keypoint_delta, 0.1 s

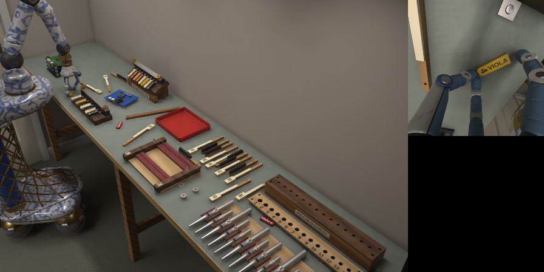R -790 1132 2149, 0 100 -1, -89 0 -46, 46, tips 0 -8 147, 66 38 147, -7 5 147. Base. Camera 1153, -1 57 82, 100 2 0

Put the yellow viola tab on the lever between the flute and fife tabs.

R500506500496500499504501503t500500500i500500500m501500500 B500500500
